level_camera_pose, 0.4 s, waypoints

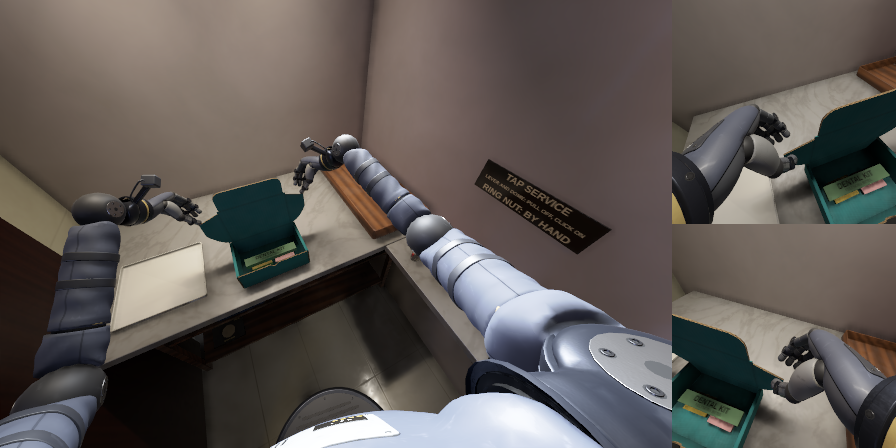R -120 465 595, -45 87 -21, -44 -2 90, 30, tips 15 25 124, 21 69 125, 4 70 125, -12 70 122, -28 72 109. L -406 466 455, 44 87 22, 44 1 -90, 30, tips 15 -25 125, 21 -69 126, 4 -69 125, -13 -70 122, -27 -72 109. Base. Camera 1490, 0 74 67, 100 0 0
R470616399455587479456498590030t500500500i500500500m500500500r500500500l500500500 L398617364544587522544501410030t500500500i500500500m500500500r500500500l500500500 B500500500

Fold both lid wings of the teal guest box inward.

R466625397455587479456499590019t500505500i500494500m500494500r500490500l500491500 L403625366544587522544501410014t500492500i500510500m500508501r500509500l500508500
